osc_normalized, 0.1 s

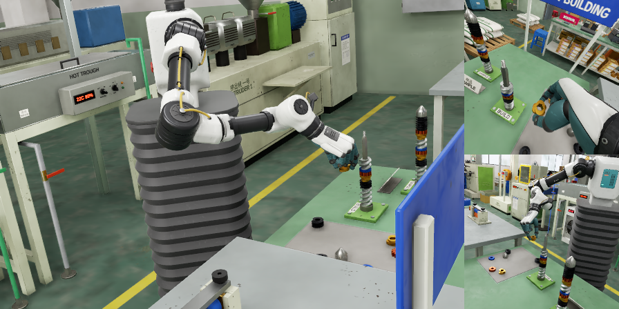R 405 -384 194, 19 30 -93, 85 -53 0, 17, tips 15 25 124, 14 69 125, 6 45 62, -10 42 56, -22 42 51. Base. Camera 38 -1714 728, 4 94 -33, 99 -8 -11

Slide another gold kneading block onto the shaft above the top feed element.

[0.057, 0.057, 0.117, 0.000, 0.000, 0.071, 0.95, 0.000, 0.000, 0.000, 0.000, 0.000, 0.000, 0.000, 0.000, 0.000, 0.000, 0.000, 0.000, 0.000, 0.000, 0.000, 0.000, 0.000, 0.000]
